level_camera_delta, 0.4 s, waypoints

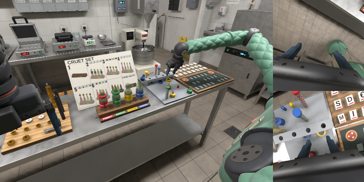R 255 456 954, -13 94 30, 92 0 39, 52. L -235 258 191, 0 100 0, 77 0 64, 110. Base. Camera 1402, 0 54 84, 100 0 0

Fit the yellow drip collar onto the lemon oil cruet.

R511533509502501500500 L499501500500500500500 B500500500
